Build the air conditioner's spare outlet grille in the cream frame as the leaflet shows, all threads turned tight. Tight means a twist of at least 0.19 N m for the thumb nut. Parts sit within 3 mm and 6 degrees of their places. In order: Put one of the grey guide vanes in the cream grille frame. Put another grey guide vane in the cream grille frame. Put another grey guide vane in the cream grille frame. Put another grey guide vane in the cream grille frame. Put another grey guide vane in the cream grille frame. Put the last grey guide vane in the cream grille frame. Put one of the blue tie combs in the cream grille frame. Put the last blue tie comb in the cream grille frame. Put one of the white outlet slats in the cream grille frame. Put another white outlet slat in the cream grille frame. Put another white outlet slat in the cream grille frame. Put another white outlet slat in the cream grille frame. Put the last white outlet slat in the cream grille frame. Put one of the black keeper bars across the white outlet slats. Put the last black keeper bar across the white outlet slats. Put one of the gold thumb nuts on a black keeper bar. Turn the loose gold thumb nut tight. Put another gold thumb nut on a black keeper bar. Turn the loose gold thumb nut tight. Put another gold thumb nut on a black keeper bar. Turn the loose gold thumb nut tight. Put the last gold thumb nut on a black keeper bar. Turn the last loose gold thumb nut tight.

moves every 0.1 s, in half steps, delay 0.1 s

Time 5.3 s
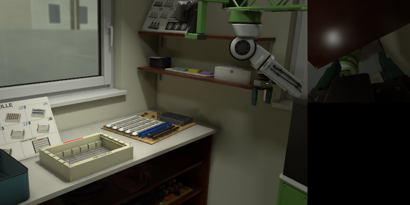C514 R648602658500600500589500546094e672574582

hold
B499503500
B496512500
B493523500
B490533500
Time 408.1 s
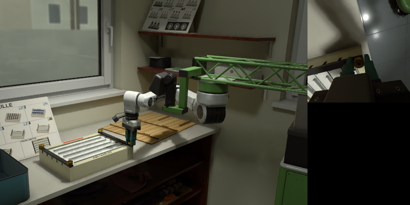C514 R474649622498600499563500422028e534594685

hold
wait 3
R501500498498544499500e500492500
R501500498497586498500
R501500498497604498500e500490500
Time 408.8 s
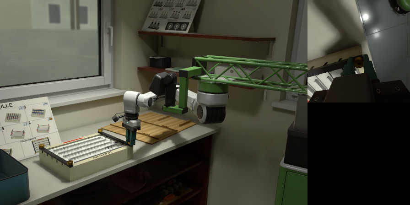C514 R474649622498600499560500420024e534593685

R501500498497606498500
R501500498497606498500e501490498
R501500498497606498500
R501500498497606498500
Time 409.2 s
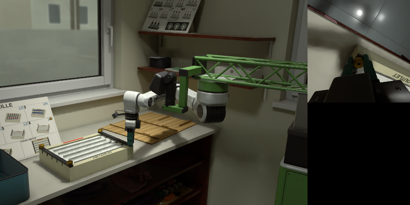C514 R474649622498600499490499401024e534591685

R501500498497606498500e502490501
R501500498496606499500
R501500498496606499500
R501500498497606498500e503488500
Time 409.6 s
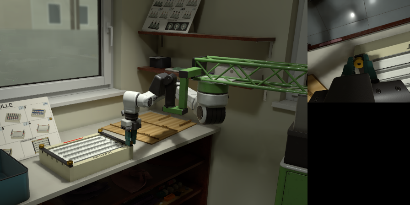C514 R474649622498600499424498436024e534589685

R501500498497608498500
R501500498498608499500
R501502498498602499500
R501502498498578499500
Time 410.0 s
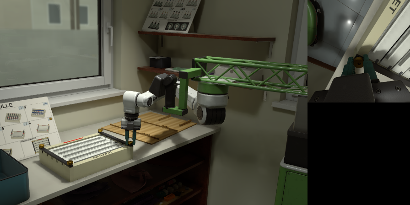C514 R474649622499600499401499517024e534587685

R501502498497552500500
R503502500499538502500e504492501
R503502500500534500500
R503502500498534499500
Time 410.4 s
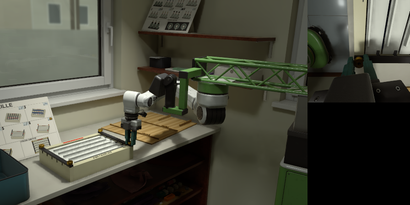C514 R474649622498600499419499558024e535586685

R501502498498540499500
R501502498498564499500
R501502498497590498500e501488498
R503502500497602498500
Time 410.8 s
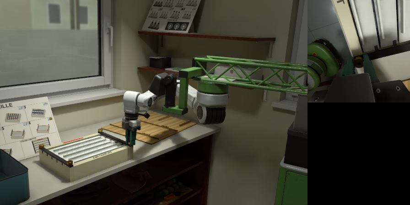C514 R474649622498600499442500582024e535585684

R503502500497604498500
R503502500497596498500
R501502498497586498500
R501502498497574498500e500492500
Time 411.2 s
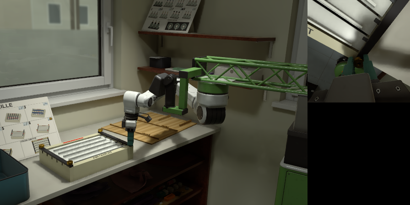C514 R474649622498600499511501599024e535583684

R501502498497564498500
R501502498497552500500
R501502498497546500500
R503502500497544500500
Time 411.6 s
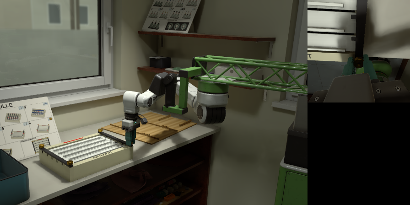C514 R474649622498600499556502583024e534581684

R501502498498542499500e501490498
R501502498498542499500
R501502498498542499500
R501502498498544499500
